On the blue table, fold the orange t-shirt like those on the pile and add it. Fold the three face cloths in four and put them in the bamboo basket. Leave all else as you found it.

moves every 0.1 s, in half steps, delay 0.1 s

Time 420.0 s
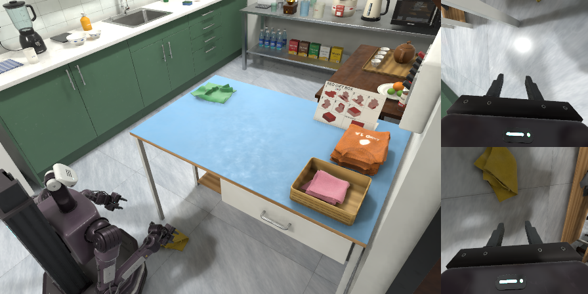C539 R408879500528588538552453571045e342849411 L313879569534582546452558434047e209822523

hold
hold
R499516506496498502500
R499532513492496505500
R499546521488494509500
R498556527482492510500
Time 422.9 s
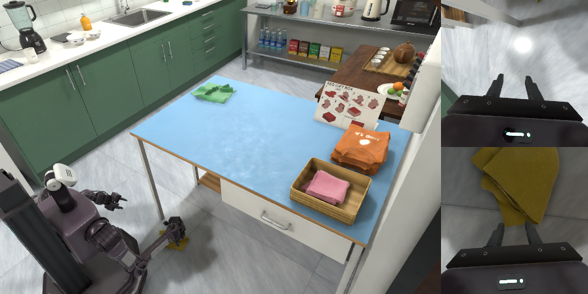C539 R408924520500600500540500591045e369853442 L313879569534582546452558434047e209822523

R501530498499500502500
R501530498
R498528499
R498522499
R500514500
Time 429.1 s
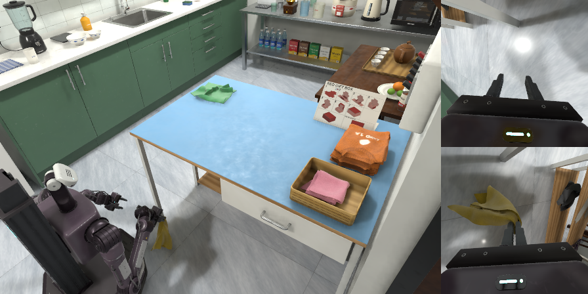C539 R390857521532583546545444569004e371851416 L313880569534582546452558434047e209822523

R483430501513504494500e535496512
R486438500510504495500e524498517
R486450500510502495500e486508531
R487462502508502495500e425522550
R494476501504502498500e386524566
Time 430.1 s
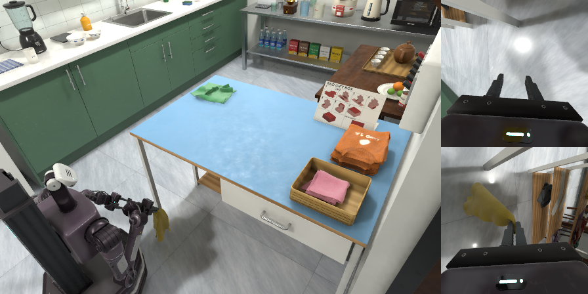C539 R386839521539574554544433560004e357854430 L313880569534582546452558434047e209822523

hold
hold
hold
hold
hold
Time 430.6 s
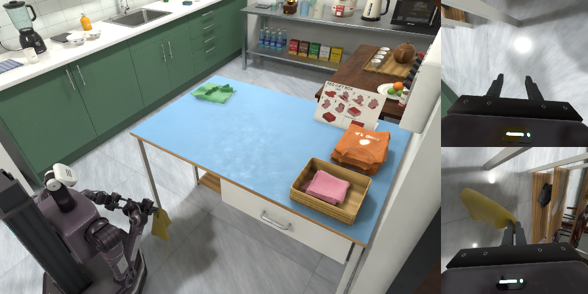C539 R386839521539574554543433560004e357854430 L313880569534582546452558434047e209822523

hold
hold
hold
hold
hold
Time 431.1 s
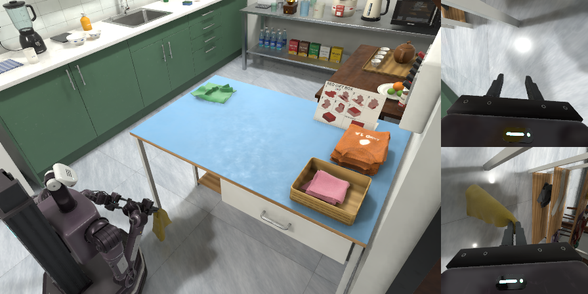C539 R386839521539574554543433560004e357854430 L313880569534582546452558434047e209822523

hold
hold
hold
hold
hold
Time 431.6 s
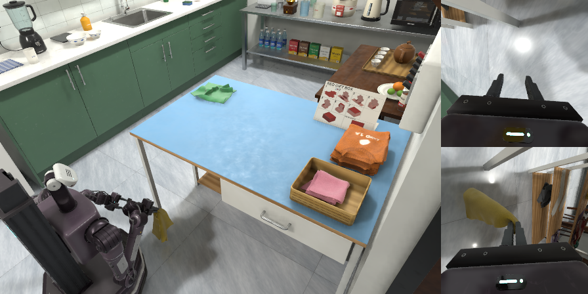C539 R386839521539574554543433560004e357854430 L313880569534582546452558434047e209822523

hold
hold
hold
hold
hold
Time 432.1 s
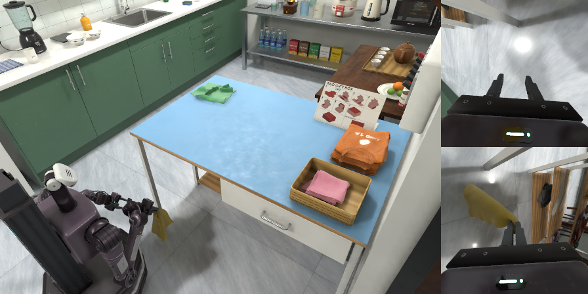C539 R386839521539574554543433560004e357854430 L313880569534582546452558434047e209822523

hold
hold
hold
hold
hold
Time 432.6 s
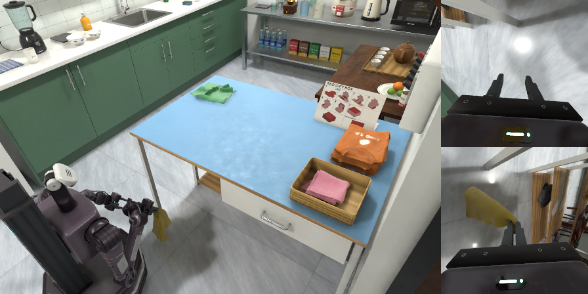C539 R386839521539574554543433560004e357854430 L313880569534582546452558434047e209822523

hold
hold
hold
hold
hold
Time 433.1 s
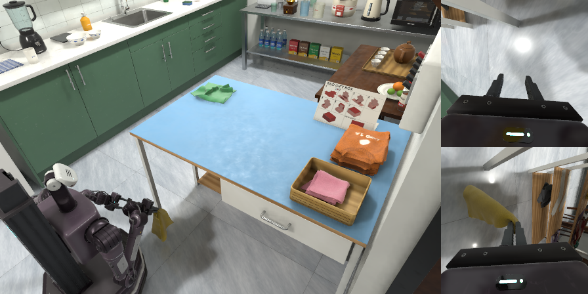C539 R386839521539574554543433560004e357854430 L313880569534582546452558434047e209822523

hold
hold
hold
hold
hold
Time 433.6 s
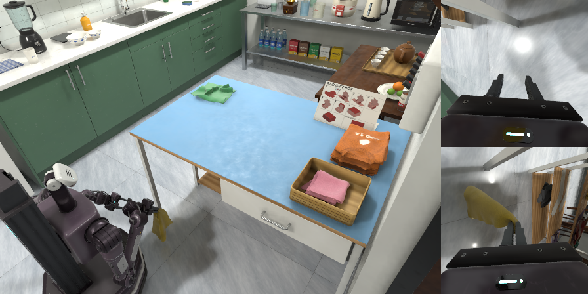C539 R386839521539574554543433560004e357854430 L313880569534582546452558434047e209822523

hold
hold
hold
hold
hold
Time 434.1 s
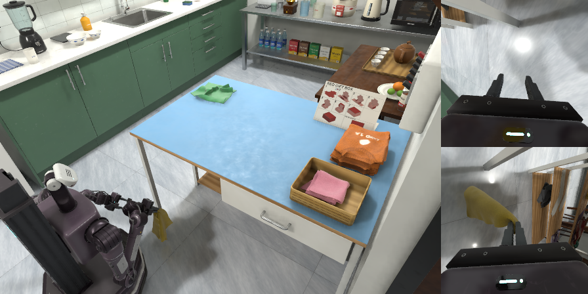C539 R386839521539574554543433560004e357854430 L313880569534582546452558434047e209822523

hold
hold
hold
hold
R501496498 L500496500
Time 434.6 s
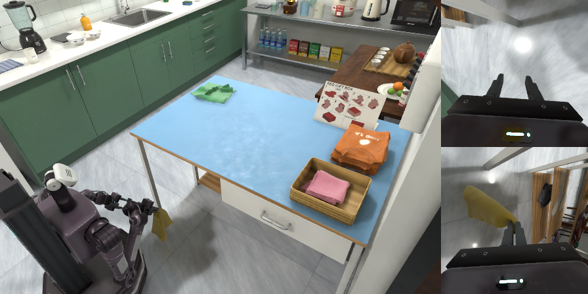C539 R386839521539574554543433560004e357854430 L313880569534582546452558434047e209822523

R501490498e501492498 L500492500e503496499
R499484497e504484498 L500486500e502486501
R498478499e504478498 L498478499e502478501
R500472500e504472498 L498472499e500474500
R501466498e504466498 L501466498e502468501
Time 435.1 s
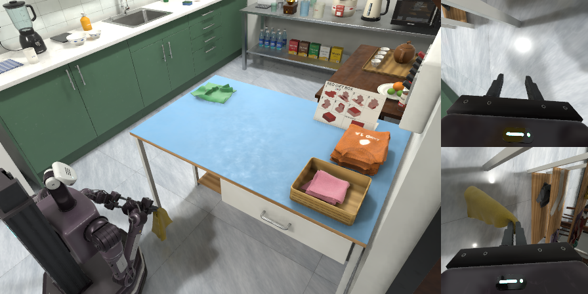C539 R385835521539574554543433560004e357850430 L313876569534582546452558434047e209817523

R501460498e501462498 L501460498e502464501
R500456500e498460503 L500454500e503464499
R500448500e493460507 L500450500e503466495
R501450498e494460506 L500450500e503466495
R501456498e500460500 L498456499e503462499
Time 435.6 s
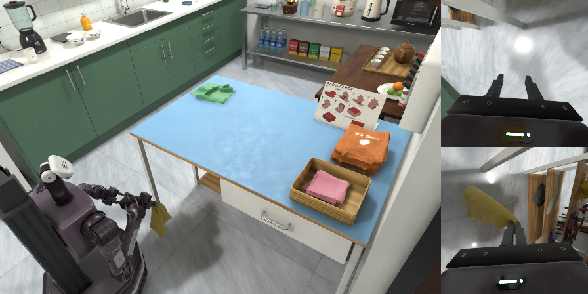C539 R385823521539574554543433560004e355839431 L313864569534582546452558434047e209807522

R501458498e503460499 L499458497e502462501
R500460500e504460498 L501462498e502462501
R500458500e503460499 L500458500e503462499
R501460498e504460498 L500460500e502460501
R501458498e501460498 L500460500e502462501
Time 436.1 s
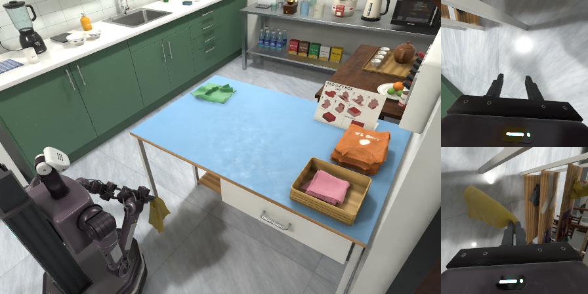C539 R385812521539574554543433560004e356828431 L313852569534582546452558434047e209796523

R501460498e504460498 L500460500e502462501
R500458500e503460499 L499458497e501462498
R498460499e503460499 L499458497e500462500
R499460497e501460498 L500460500e502462501
R501460498e502460497 L500460500e502462501
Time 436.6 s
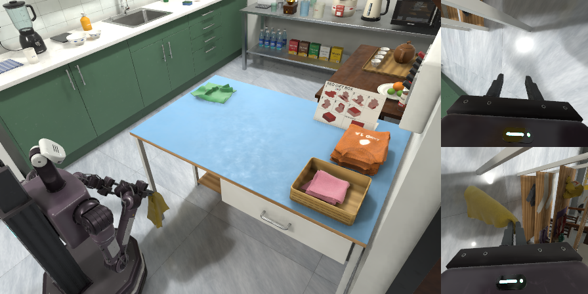C539 R385801521539574554543433560004e356817431 L313842569534582546452558434047e209785523

R501460498e504460498 L501462498e502462501
R501460498e504460498 L501460498e502460501
R501456498e502460501 L498456499e502462501
R500460500e503462499 L498460499e500462500
R498462499e504462498 L501462498e502462501
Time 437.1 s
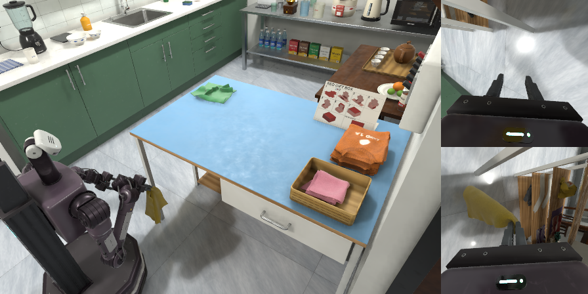C539 R386791521539574554543433560004e356808431 L313832569534582546452558434047e209777523

R501462498e504460498 L501462498e502462501
R501460498e501460498 L500460500e502462501
R501460498e503460499 L498460499e500462500
R499456497e499460502 L500456500e501464498
R499456497e502460501 L501458498e503464499
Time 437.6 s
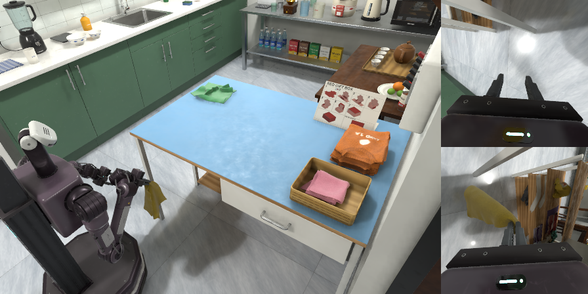C539 R386780521539574554543433560004e355795431 L313820569534582546452557434047e209764523

R501460498e504460498 L499460497e502462501
R501462498e504460498 L499462497e502462501
R501460498e502460501 L501458498e503462499
R501460498e504460498 L500460500e502462501
R501460498e503460499 L500458500e502462501
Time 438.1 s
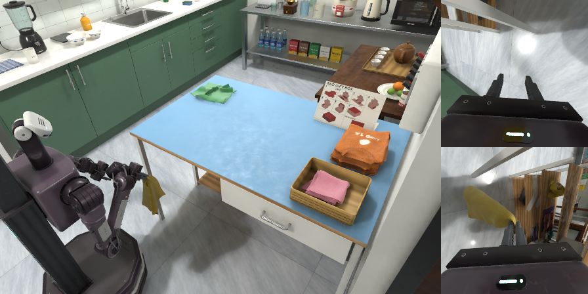C539 R385769521539574554543433560004e356784431 L313809569534582546452558434047e209753523

R500458500e503460499 L499458497e502462501
R498458499e503460499 L499458497e502462501
R499460497e503460499 L499462497e502462501
R501462498e504460498 L501462498e502462501
R501460498e504460498 L500460500e502462501
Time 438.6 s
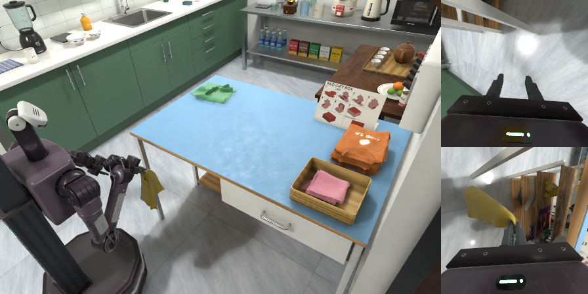C539 R385758521539574554543433560004e356774431 L313798569534582546452557434047e209742523

R501458498e500460500 L500456500e503462499
R499456497e500460500 L499458497e501462498
R499460497e504460498 L499460497e502462501
R501460498e504460498 L501460498e502462501
R501462498e505460496 L501462498e502460501
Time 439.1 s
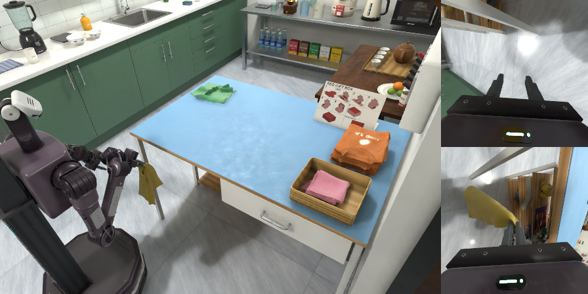C539 R385747521539574554543433560004e356763431 L313787569534582546452558434047e209731523

R501466498e510460492 L499466497e501458503
R501472498e514462490 L498472499e500460504
R501478498e509472494 L500478500e501472503
R499486497e504484498 L501486498e502486501
R499492497e500494500 L499492497e502496501
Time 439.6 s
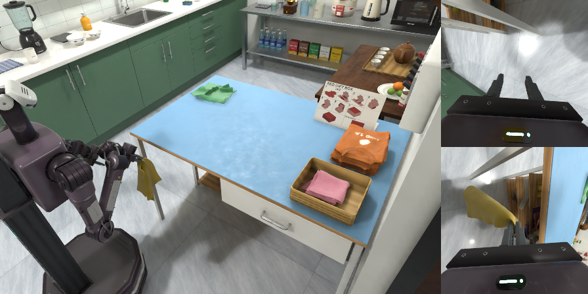C539 R386739522539574554543433560004e358754429 L313780569534582546452557434047e209722523

hold
hold
hold
hold
hold
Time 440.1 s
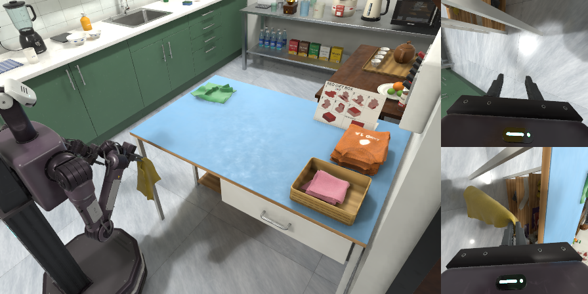C539 R385739521539574554543433560004e357754429 L313780569534582546452557434047e209722523

R501496498 L501496498
R501492498e502494501 L501492498e503496499
R501484498e503484499 L501484498e503488499
R499476497e504476498 L499476497e502480501
R499470497e504470498 L499470497e502472501
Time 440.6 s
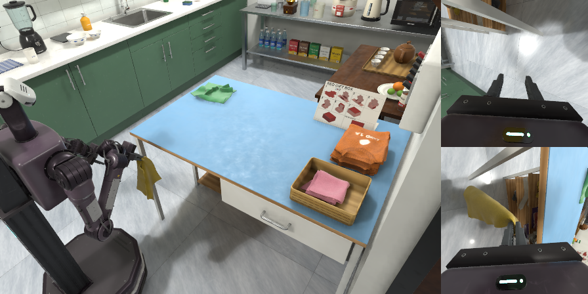C539 R385737522539574554544433560004e357751430 L313777569534582546452558434047e209719523

R501464498e503464499 L499464497e502466501
R501458498e499460502 L501458498e503464499
R501452498e497460505 L501452498e504464498
R499448497e493460507 L499448497e504466498
R499450497e496460507 L499452497e504466498
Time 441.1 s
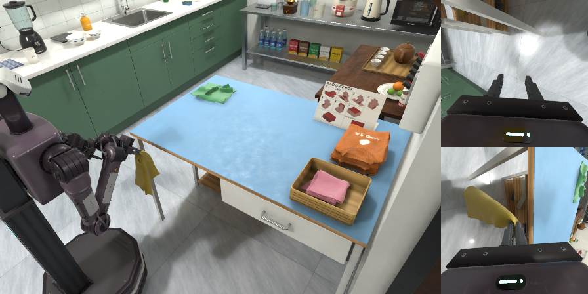C539 R385726522539574554543433561004e356741431 L313766569534582546452558434047e209709523

R501456498e502460501 L498458499e503464499
R501460498e503460499 L500460500e503464499
R501460498e503460499 L501460498e503464499
R501458498e503460499 L499458497e503462499
R500460496e504460498 L499460497e502462501
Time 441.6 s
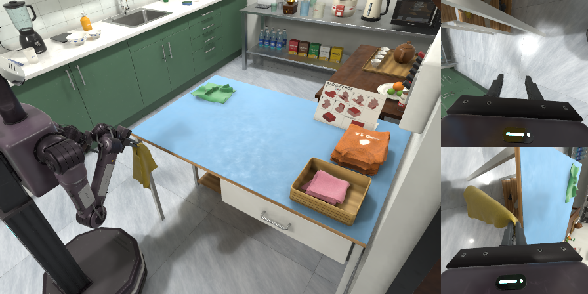C539 R385714522539574554544433560004e356730431 L313755569534582546452557434047e209698522

R500462496e504460498 L499462497e502462501
R501458498e502460501 L501458498e502464501
R501458498e502460501 L501458498e502462501
R499460497e503460499 L501460498e502462501
R499460497e504460498 L499460497e502462501
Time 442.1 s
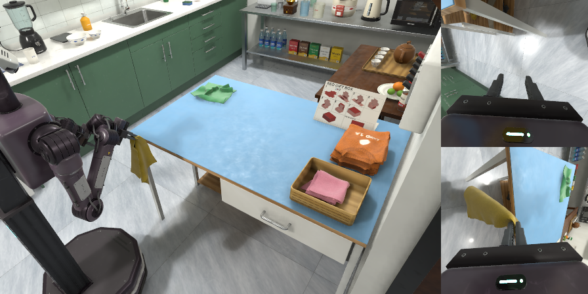C539 R385703522539574554544433560004e356719431 L313744569534582546452558434047e209687523

R501460498e504460498 L499460497e502462501
R501460498e504460498 L499460497e502462501
R501458498e499460502 L499458497e503464499
R499456497e499460502 L501456498e503464499
R500458496e503460499 L499460497e502462501
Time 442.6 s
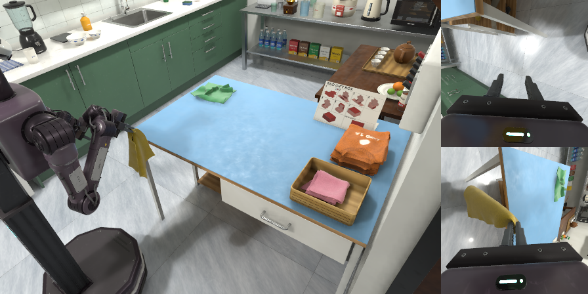C539 R385692522539574554544433560004e355708432 L313733569534582546452557434047e209676523

R502460497e504460498 L499462497e502462501
R501462498e504460498 L499460497e502462501
R499458497e502460501 L501458498e503464499
R499458497e503460499 L501458498e503464499
R501458498e503460499 L499458497e503462499
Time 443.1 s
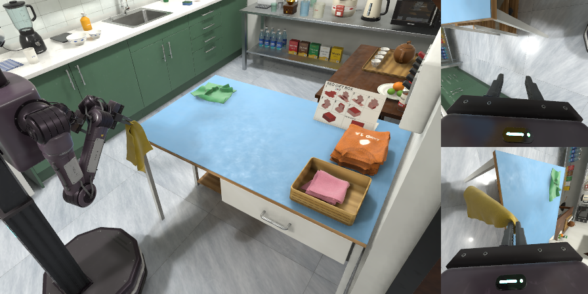C539 R385681522539574554543433560004e355697431 L313722569534582546452558434047e209666522

R502460497e504460498 L499460497e502460501
R500460496e504460498 L499460497e502462501
R499460497e503460499 L499460497e502464501
R501460498e502460501 L502460497e502464501
R501458498e502460501 L502460497e502464501
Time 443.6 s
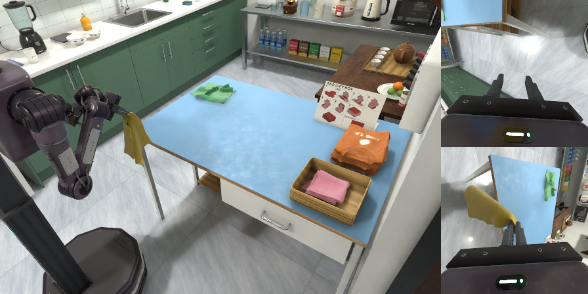C539 R385670522539574554543433560004e356686431 L313711569534582546452557434047e209654523

R500458496e502460501 L499458497e503462499
R500460496e503460499 L499460497e502462501
R499460497e504460498 L499460497e502462501
R501460498e504460500 L499460497e502462501
R501460498e503460499 L501460498e502464501
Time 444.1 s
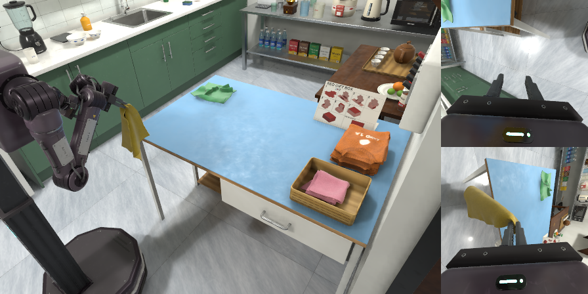C539 R385659522539574554543433560004e356675431 L313700569534582546452557434047e209643523

R502464497e506460494 L501464498e502462501
R500470496e515460488 L499470497e500458504
R500478496e512468491 L500478496e500466504
R499486497e504482498 L500484496e502484501
R501492498e501494503 Le503496499
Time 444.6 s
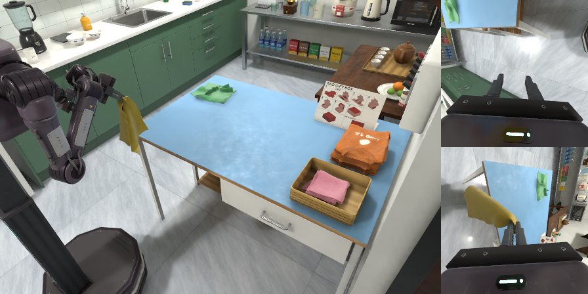C539 R385652522539574554543433560004e357666429 L313692569534582546452557434047e209634523

hold
hold
L501496498
hold
hold
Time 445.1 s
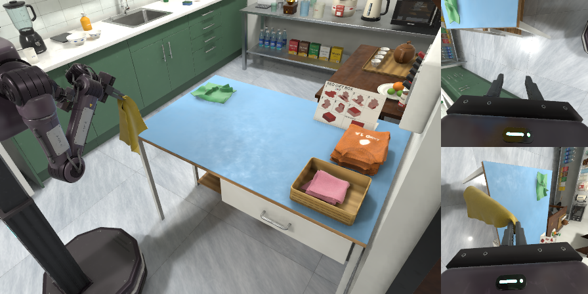C539 R386651522539574554543433560004e357666430 L313692569534582546452557434047e209634523

hold
L499498497
hold
hold
hold
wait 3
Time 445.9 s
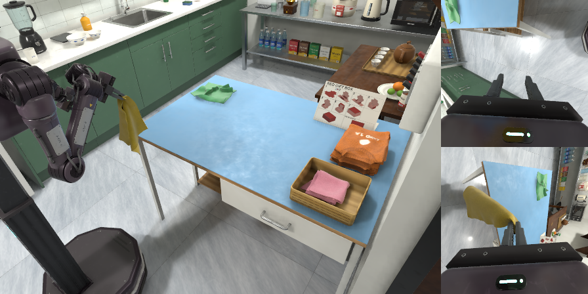C539 R386651522539574554543433560004e357666430 L313692569534582546452558434047e209634523

hold
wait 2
R505508503
R511520509499500502500
R516530517495500504500
R520538522494500506500
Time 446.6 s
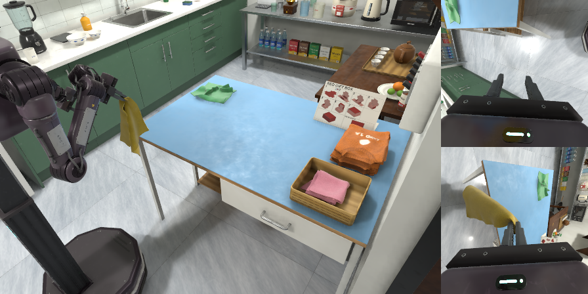C539 R387656524538576553545435562004e359666430 L313692569534582546452558434047e209634523

R522544525494500506500
R524546526494500506500
R524548526494500506500
R524550526494502506500
R522550525492502505500
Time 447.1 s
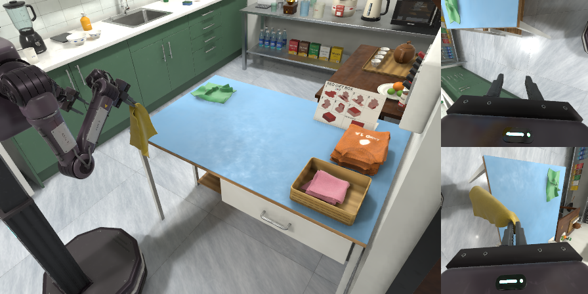C539 R393668532534581548548441565004e365666433 L313692569534582546452558434047e209634523

R521550527493500503500
R521550527495500504500
R522550525494500506500
R520550524494500506500
R519550526494500506500
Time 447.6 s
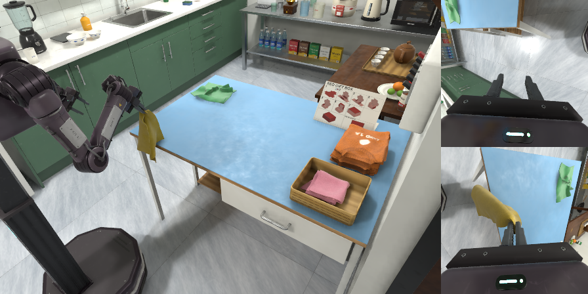C539 R399682540531585542550448569004e377664436 L313692569534582546452558434047e209634523

R521552527494500506500
R521550527494502506500
R521550527494506506500
R519552526494508506500
R520552524494510506500
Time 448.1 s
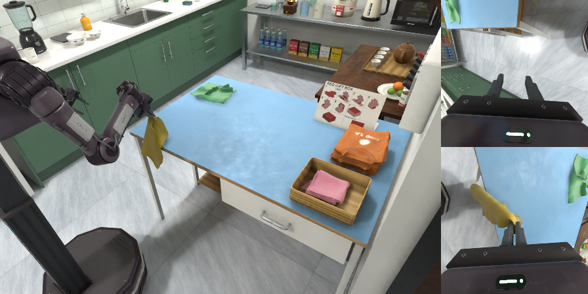C539 R406698549528590535556456570004e388659444 L313692569534582546452558434047e209634523

R520550524494512506500
R518550525494510506500
R518550525494510506500
R518542520494510506500
R514534516497508505500
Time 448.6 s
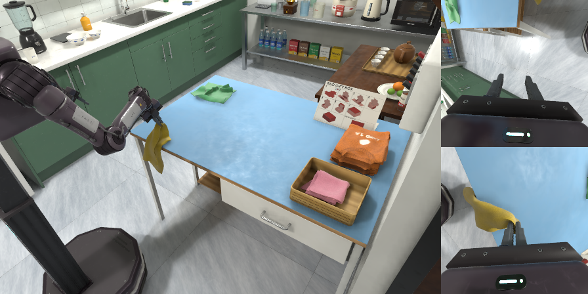C539 R411713556526593526565463567004e390656454 L313692569534582546452558434047e208634523

R510524511498506503500
R506516506499504502500
R502506501
R501500498
hold
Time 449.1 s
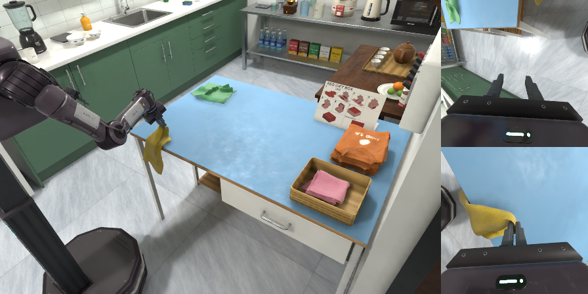C539 R413717558525594524567465565004e391655457 L313692569534582546452558434047e208634523

hold
hold
hold
R500498496499500502500
hold
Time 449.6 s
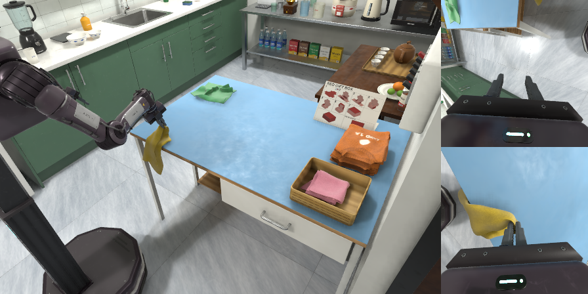C539 R413717558525594524567465565004e390655458 L313692569534582546452558434047e208634523

hold
hold
hold
hold
hold
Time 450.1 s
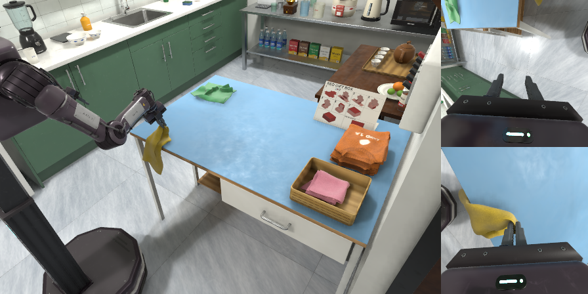C539 R413717558525594524567466565004e390655458 L313692569534582546452558434047e208634523

hold
B501496503
B502490508
B504483513
B506476518
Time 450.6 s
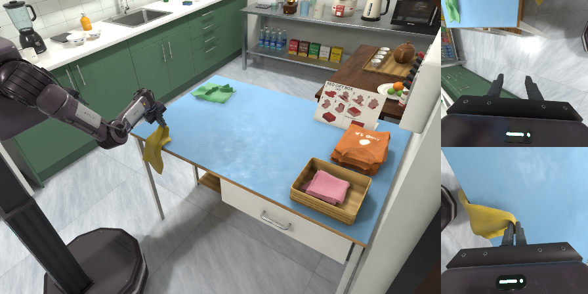C539 R413717559524594524566466566004e392655458 L313692568533582547453558433047e210634521

B508468524
B509462529
B511457534
B512452538
B513447541
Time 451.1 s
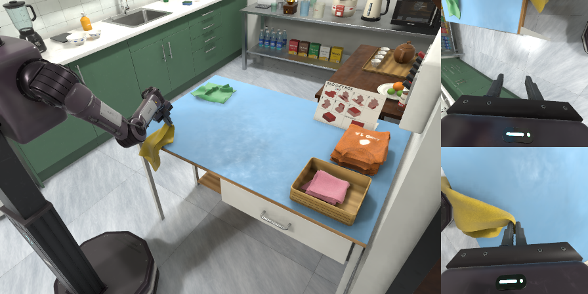C539 R422717563521594527558466574004e414655461 L322692561527582551462558428047e225634501

B515443544
B516439547
B517436550
B518434552
B519432553
